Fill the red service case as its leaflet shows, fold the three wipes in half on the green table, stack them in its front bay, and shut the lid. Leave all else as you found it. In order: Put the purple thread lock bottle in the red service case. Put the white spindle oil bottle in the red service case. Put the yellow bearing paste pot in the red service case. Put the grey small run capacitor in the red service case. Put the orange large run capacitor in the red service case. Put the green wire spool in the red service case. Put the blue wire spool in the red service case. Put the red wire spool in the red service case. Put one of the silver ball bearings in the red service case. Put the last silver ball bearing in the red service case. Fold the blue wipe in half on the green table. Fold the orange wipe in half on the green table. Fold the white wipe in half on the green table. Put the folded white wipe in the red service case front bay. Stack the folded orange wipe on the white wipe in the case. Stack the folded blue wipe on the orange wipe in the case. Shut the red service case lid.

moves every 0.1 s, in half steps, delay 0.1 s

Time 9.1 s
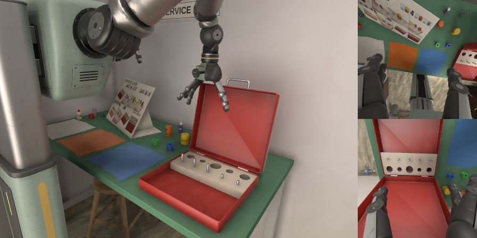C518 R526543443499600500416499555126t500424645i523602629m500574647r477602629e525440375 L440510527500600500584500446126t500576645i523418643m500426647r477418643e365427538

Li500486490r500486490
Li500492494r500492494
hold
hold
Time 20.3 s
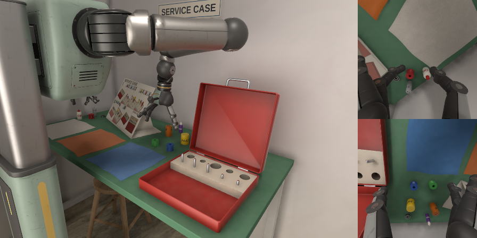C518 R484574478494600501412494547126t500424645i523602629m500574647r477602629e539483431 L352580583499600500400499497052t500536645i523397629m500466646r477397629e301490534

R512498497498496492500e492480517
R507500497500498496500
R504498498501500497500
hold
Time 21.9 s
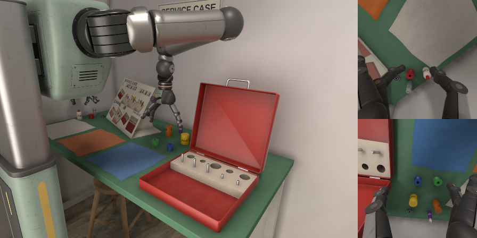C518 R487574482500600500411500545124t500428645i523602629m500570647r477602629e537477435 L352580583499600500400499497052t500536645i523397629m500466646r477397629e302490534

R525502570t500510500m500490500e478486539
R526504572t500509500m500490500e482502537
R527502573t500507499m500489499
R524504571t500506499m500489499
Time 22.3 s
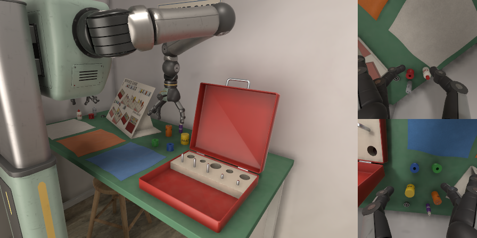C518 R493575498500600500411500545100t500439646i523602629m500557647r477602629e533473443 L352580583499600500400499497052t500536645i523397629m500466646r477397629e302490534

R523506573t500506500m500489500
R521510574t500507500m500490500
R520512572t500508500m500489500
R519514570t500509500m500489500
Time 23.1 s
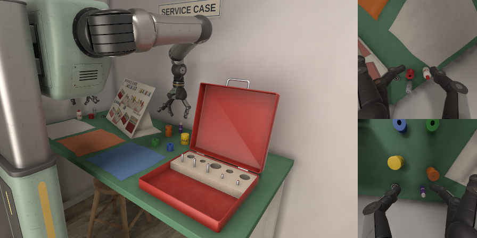C518 R502581532499600499411499546060t500456645i523602629m500533646r477602629e518480464 L352580583499600500400499497052t500536645i523397629m500466646r477397629e302490534

R514508549501500497500t500510500m500497500e453528541
R510506531t500501500
R505502511t500509499i500498502m500485497r500498502
R501496502t500501500i500500499m500499500r500500499
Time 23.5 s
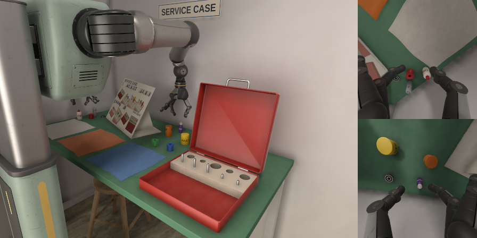C518 R504583542500600499411500545046t500464645i523602630m500528646r477602630e507484473 L352580583499600500400499497052t500536645i523397629m500466646r477397629e301490534

Rt500505500
hold
hold
Ri500502498r500502498
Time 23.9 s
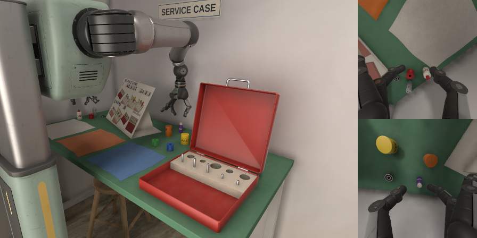C518 R504582543500600500411500545043t500468645i523598633m500529646r477598633e507484473 L352580583499600500400499497052t500536645i523397629m500466646r477397629e301490534

Rm500501500
Ri500502498r500502498
Ri500505496r500505496
R501500497
R503506501
R503512507
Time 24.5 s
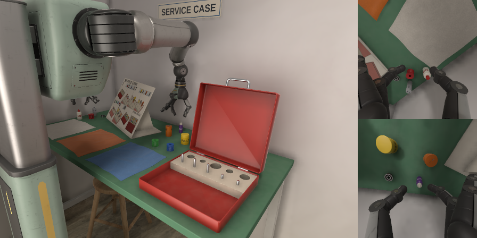C518 R504583543500600500411500546044t500468645i523600631m500530646r477600631e507484473 L352580583499600500400499497052t500536645i523397629m500466646r477397629e301490534

R507524519i500502498r500502498
R509534524
R508538523502498499500
R506538517i500502498r500502498
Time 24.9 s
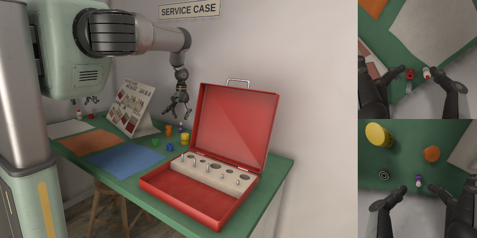C518 R506590548500600500411500545044t500468645i523601631m500530646r477601631e498492478 L352580583499600500400499497052t500536645i523397629m500466646r477397629e301490534

R503534507
R500532500i500503497r500503497
R500532496
R500532496
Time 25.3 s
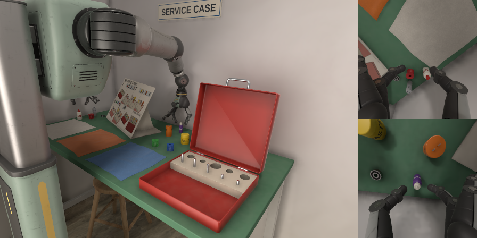C518 R506598550500600500411500545044t500468645i523601631m500530646r477601631e492499481 L352580583499600500400499497052t500536645i523397629m500466646r477397629e301490534

R498524496
R497514495
R499506494
hold
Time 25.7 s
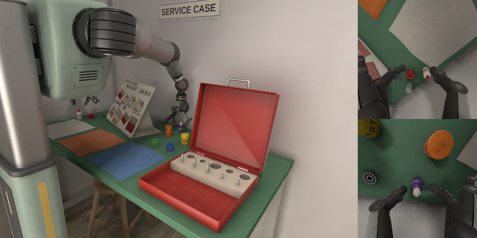C518 R506602550500600500411500545044t500468645i523601631m500530646r477601631e490502481 L352580583499600500400499497052t500536645i523397629m500466646r477397629e301490534

hold
hold
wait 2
R500496491
hold
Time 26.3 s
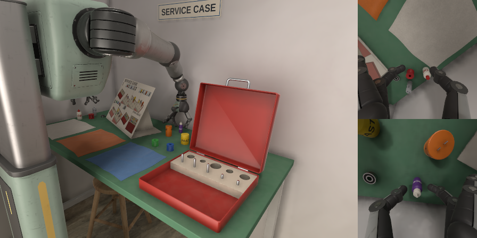C518 R506603550500600500411500545044t500468645i523601631m500530646r477601631e490502481 L352580583499600500400499497052t500536645i523397629m500466646r477397629e301490534

hold
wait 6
Rt500501500i500502498m500499500r500502498
Rt500505500m500496500
Rm500495500
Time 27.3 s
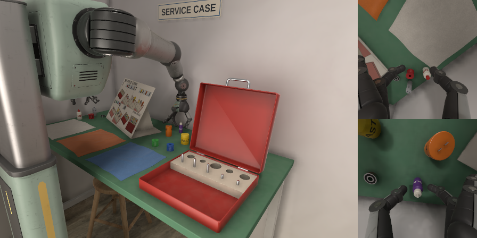C518 R506602550500600500411500545042t500470645i523600631m500529646r477600631e491502481 L352580583499600500400499497052t500536645i523397629m500466646r477397629e301490534

Rt500505500m500495500
Rt500505500m500495500
Rt500505500m500495500
Rt500505500m500495500
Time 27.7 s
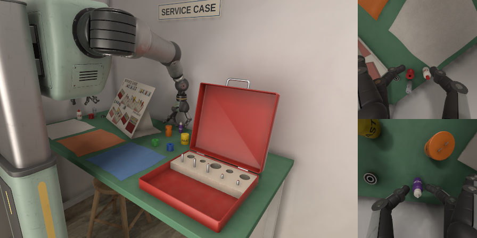C518 R506602550500600500411500545031t500475645i523600632m500523646r477600632e491502481 L352580583499600500400499497052t500536645i523397629m500466646r477397629e301490534

Rt500505500m500495500
Rt500505500m500495500
Rt500505500m500495500
Rt500505500m500495500
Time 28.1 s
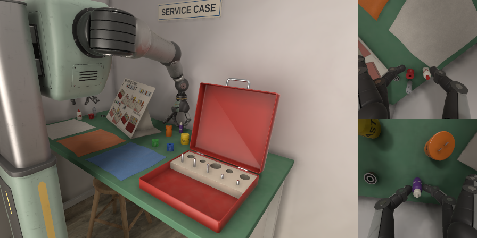C518 R506602550500600500411500545020t500480645i523600632m500518647r477600632e491502481 L352580583499600500400499497052t500536645i523397629m500466646r477397629e301490534

Rt500502499m500497499
Rt500505498i500501499m500492497r500501499
Rt500508497i500497502m500487495r500497502
Rt500508497i500494505m500487495r500494505
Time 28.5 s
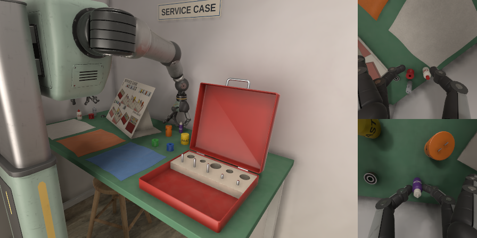C518 R506602550500600500411500545018t500481645i523598633m500517647r477598633e491502481 L352580583499600500400499497052t500536645i523397629m500466646r477397629e301490534

Rt500509497i500494505m500486495r500494505
Ri500496503m500487495r500496503
Ri500496502r500496502
Ri500497502r500497502
Ri500497502r500497502
Ri500495503r500495503
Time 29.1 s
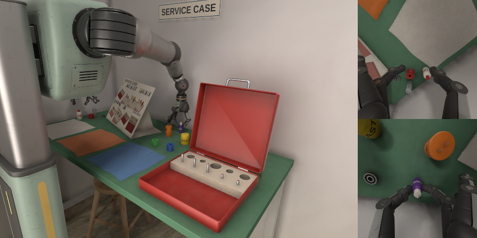C518 R506602550500600500411500545017t500482645i523590639m500516646r477590639e491502481 L352580583499600500400499497052t500536645i523397629m500466646r477397629e301490534

Ri500497502r500497502
hold
Ri500498501r500498501
Ri500499500r500499500
R499490494
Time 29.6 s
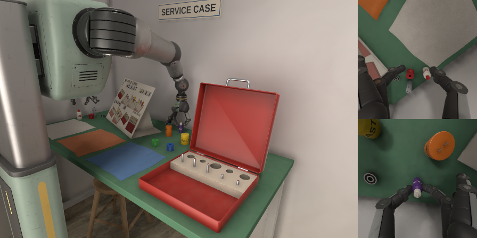C518 R506602550500600500411500545017t500482645i523585642m500516646r477585642e491502481 L352580583499600500400499497052t500536645i523397629m500466646r477397629e301490534

R499482494i500498501r500498501
R500470496i500496502r500496502
R497460495
R498454492
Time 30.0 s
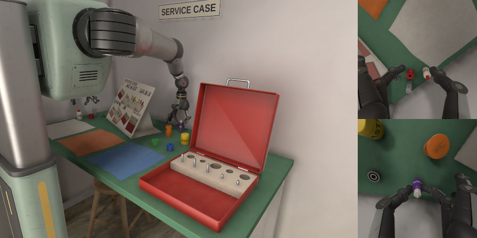C518 R506598550500600500411500545017t500482645i523583643m500516646r477583643e493499480 L352580583499600500400499497052t500536645i523397629m500466646r477397629e301490534

R499450489i500497501r500497501
R499454474
R498458453
R496464434i500498501r500498501e575456452
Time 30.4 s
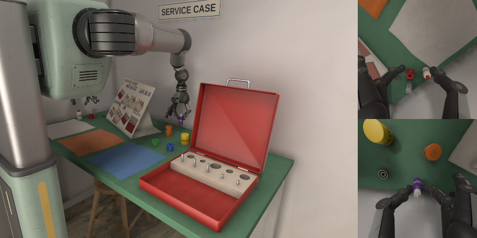C518 R506588546501600501411500545017t500482645i523579645m500516646r477579645e501490477 L352580583499600500400499497052t500536645i523397629m500466646r477397629e301490534

R492468420499500503500
R482476413499502503500
R475488412
R473494411498502501500
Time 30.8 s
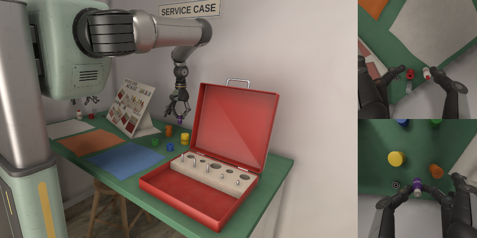C518 R503582527500600501411500546017t500482645i523577645m500516646r477577645e521482460 L352580583499600500400499497052t500536645i523397629m500466646r477397629e301490534

R474496411
R474496411498502501500e536494453
R474496411e535494451
R475494412e531494453
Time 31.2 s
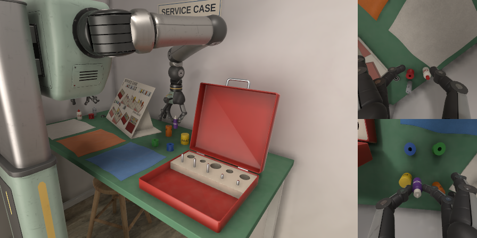C518 R497581508500600500412500547017t500482645i523577645m500516646r477577645e530480449 L352580583499600500400499497052t500536645i523397629m500466646r477397629e302490534

R474494411498502501500e527496454
R474494409498504501500e524496456
R474496411
R481496414500502500500
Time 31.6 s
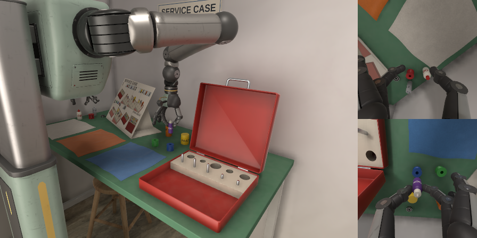C518 R492580491500600500413500548017t500482645i523577645m500516646r477577645e535480441 L352580583499600500400499497052t500536645i523397629m500466646r477397629e302490534

R490496416
R512498420498502501500
R537498426
R554498431
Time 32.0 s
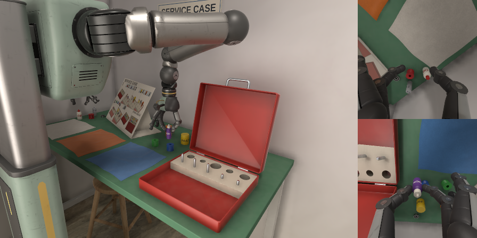C518 R493580473500600500413500550017t500482645i523577645m500516646r477577645e540480429 L352580583499600500400499497052t500536645i523397629m500466646r477397629e302490534

R562498434e518496404
R567500436e510498403
R565500440e507504400
R565502446e500506410
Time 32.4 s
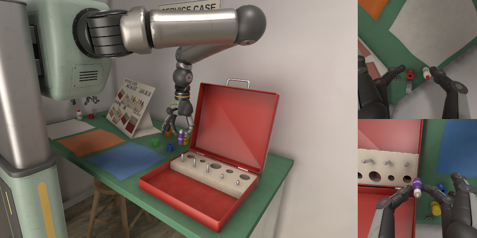C518 R508580458500600500413500550017t500482645i523577645m500516646r477577645e544481401 L352580583499600500400499497052t500536645i523397629m500466646r477397629e302490534

R564506457e496508429
R562510472e497508444
R560512481e497506460
R549518486
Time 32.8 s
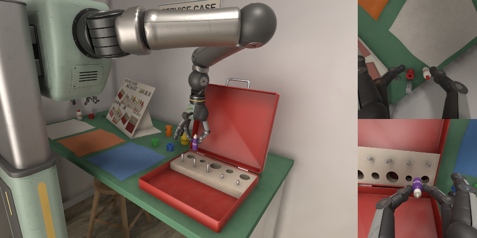C518 R522582451499600500413499550017t500482645i523577645m500516646r477577645e543482387 L352580583499600500400499497052t500536645i523397629m500466646r477397629e302490534

R535524490
R520530495
R509534496
R504530498
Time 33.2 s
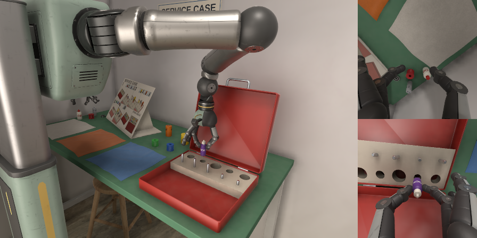C518 R527587450499600500413500550017t500482645i523577645m500516646r477577645e543484386 L352580583499600500400499497052t500536645i523397629m500466646r477397629e302490535

R501520497
R500510500
hold
hold
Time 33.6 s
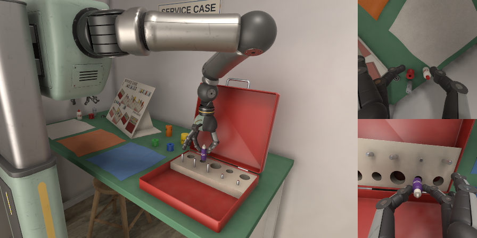C518 R527592450500600500413500550017t500482645i523577645m500516646r477577645e543486387 L352580583499600500400499497052t500536645i523397629m500466646r477397629e302490534

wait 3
R500500500
hold
R500498500
hold
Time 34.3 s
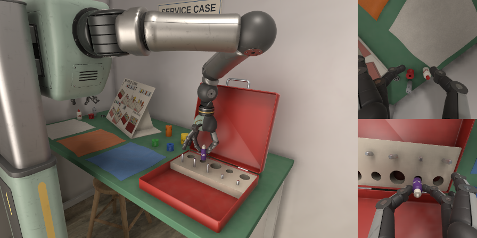C518 R527592451500600500413500550017t500482645i523577645m500516646r477577645e543486388 L352580583499600500400499497052t500536645i523397629m500466646r477397629e302490534

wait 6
R497502499
R496504500
R497504499
R500504500
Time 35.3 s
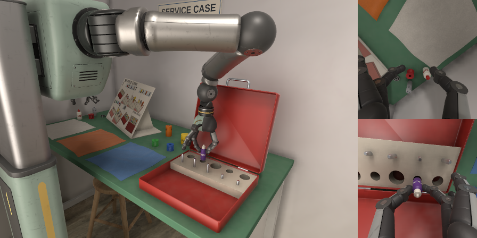C518 R527592451500600500413500550017t500482645i523577645m500516646r477577645e544487388 L352580583499600500400499497052t500536645i523397629m500466646r477397629e302490534

R499504498
R501504497
R501506497
R499506498
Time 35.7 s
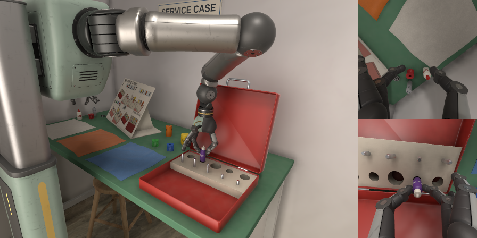C518 R527593451500600500413500550017t500482645i523577645m500516646r477577645e544487389 L352580583499600500400499497052t500536645i523397629m500466646r477397629e302490534

R499506498
R499506498
hold
hold
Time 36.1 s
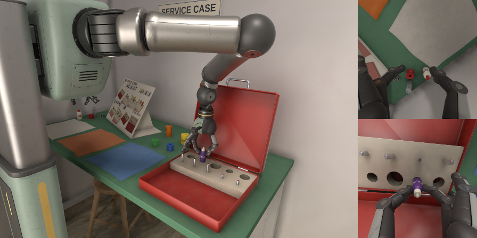C518 R527595451500600500413500550017t500482645i523577645m500516646r477577645e544488389 L352580583499600500400499497052t500536645i523397629m500466646r477397629e302490534

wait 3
R501500497
hold
hold
R499504498
R499508498
R500512496
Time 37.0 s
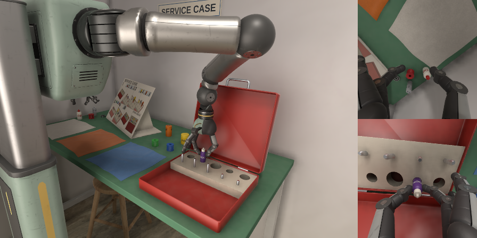C518 R527595451500600500413500550017t500482645i523577645m500516646r477577645e544488389 L352580583499600500400499497052t500536645i523397629m500466646r477397629e302490534

R500514496
R499514498
R500512500
R499510498
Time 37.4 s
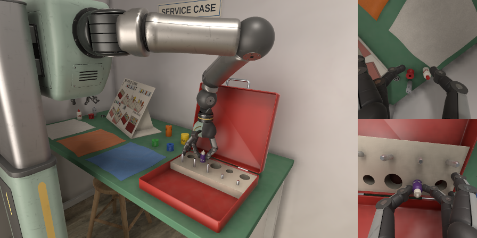C518 R527599451500600500413500550017t500482645i523577645m500516646r477577645e544489390 L352580583499600500400499497052t500536645i523397629m500466646r477397629e302490534

R499508498
hold
hold
hold
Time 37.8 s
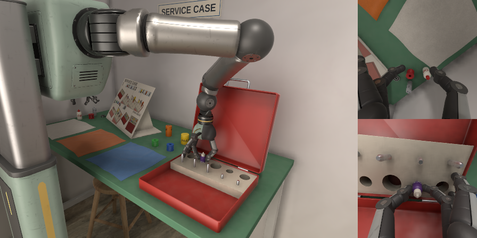C518 R527600451500600500413500550018t500481645i523577645m500517647r477577645e544490391 L352580583499600500400499497052t500536645i523397629m500466646r477397629e302490534

Rt500504499m500493498
Rt500499500m500499500
Rm500501500
hold
Rt500499500m500501500
hold
Rt500495500i500502499m500505500r500502499
Rt500492500i500513493m500508500r500513493
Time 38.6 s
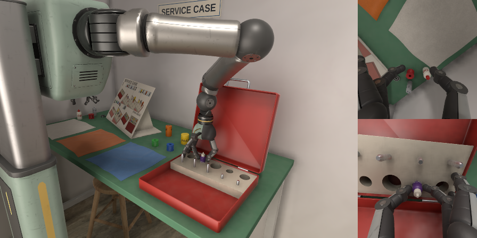C518 R527600451500600500413500550022t500479645i523577645m500519647r477577645e544490391 L352580583499600500400499497052t500536645i523397629m500466646r477397629e302490534

Rt500494500i500519489r500519489
Ri500518488r500518488
Ri500512491r500512491
Ri500508494r500508494
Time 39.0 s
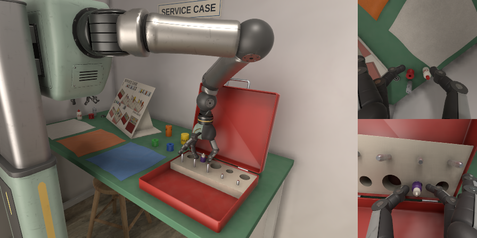C518 R527600451500600500413500550036t500473645i523597633m500526647r477597633e544490391 L352580583499600500400499497052t500536645i523397629m500466646r477397629e302490534

Rt500499500i500505496r500505496
hold
Ri500501499r500501499
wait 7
R499492498 L493502508
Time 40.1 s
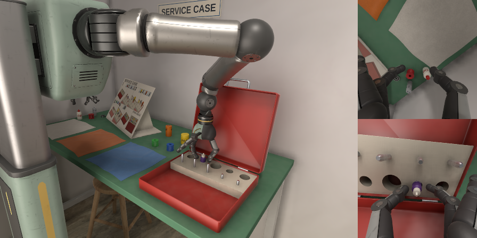C518 R527600451500600500413500550036t500472645i523602629m500526647r477602629e544490391 L352580583499600500400499497052t500536645i523397629m500466646r477397629e302490534

R499482498e501486502 L484506523
R499470498 L474514538
R499460498 L464518552
R498454496 L461522555501500497500
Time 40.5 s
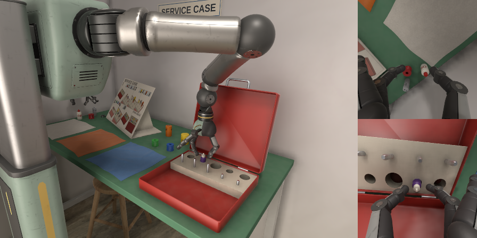C518 R527596451500600500413500550036t500472645i523602629m500526647r477602629e544488390 L348582589499600500400499497052t500536645i523397629m500466646r477397629e303489536

R497452493 L462524552
R492454482500506500500 L472528539
R484458470500514500500 L483532525
R481458463500516500500 L491536513e521508517
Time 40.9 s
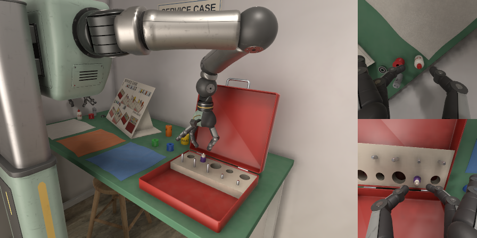C518 R525586449500600500415500553036t500472645i523602629m500526647r477602629e543485385 L341589600501600500400501497052t500536645i523397629m500466646r477397629e307488540

R480460461500514500500 L495538504e517512512
R483470468500512500500 L496540502e515512513
R488480479500510500500 L496538502e515512513
R493490490 L496530502
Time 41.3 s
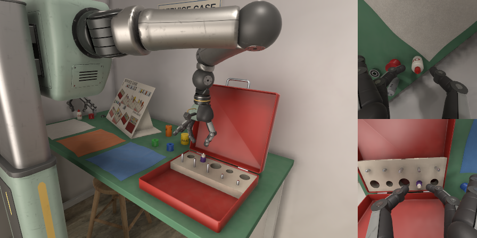C518 R521578441500600501421500562037t500472645i523602629m500526647r477602629e540483375 L340599602501600500400501497052t500536645i523397629m500466646r477397629e312490544

L498518501
L500508500
hold
hold
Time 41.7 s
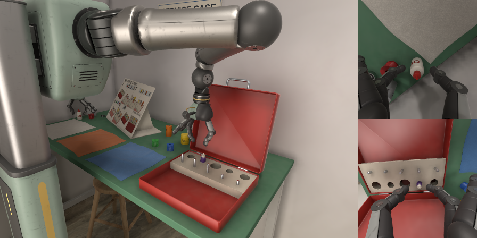C518 R521578441500600500421500562037t500472645i523602629m500526647r477602629e540483375 L340602602501600500400501497052t500536645i523397629m500466646r477397629e313491544

hold
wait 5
Lt500497500m500503500
Lt500493500m500506500
Lt500490500m500509500
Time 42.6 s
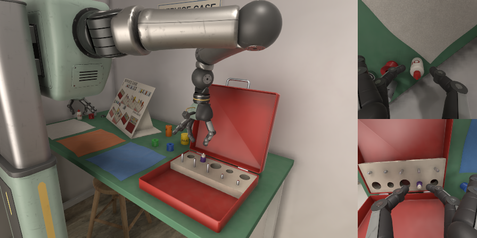C518 R521578441500600500421500562037t500472645i523602629m500526647r477602629e540483375 L340602602501600500400501497047t500534645i523397629m500469646r477397629e313491544

Lt500488500m500511500
Lt500498500m500503500
Lt500494498i500503503m500508498r500503503
Lt500498500i500500501m500502500r500500501
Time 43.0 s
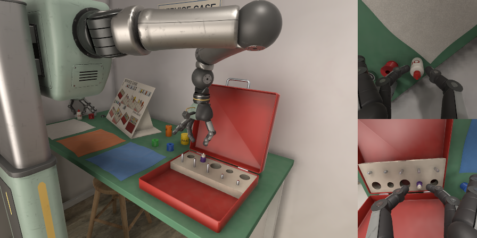C518 R521578441500600500421500562037t500472645i523602629m500526647r477602629e540483375 L340602602501600500400501497032t500526645i523397629m500476646r477397629e313491544

Lt500499500m500500501
Lt500497499m500503499
Lt500493498i500503502m500510497r500503502
Lt500491498i500506505m500513496r500506505
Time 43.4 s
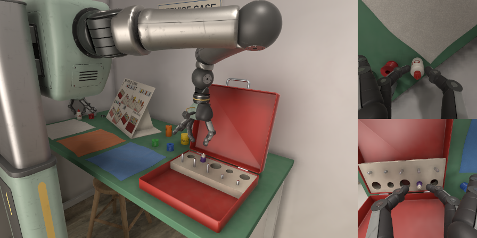C518 R521578441500600500421500562037t500472645i523602629m500526647r477602629e540483375 L340602602501600500400501497027t500524644i523399631m500479646r477399631e313491544

Li500508506r500508506
Li500506504r500506504
Li500504503r500504503
hold
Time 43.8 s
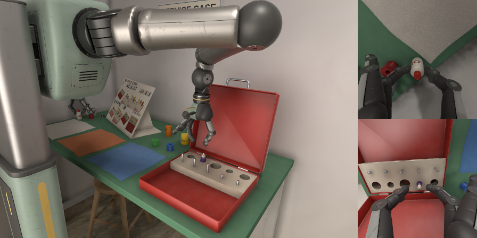C518 R521578441500600500421500562037t500472645i523602629m500526647r477602629e540483375 L340602602501600500400501497024t500522644i523412641m500480646r477412641e313491544

hold
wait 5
L498490496
L500478496
L503466497
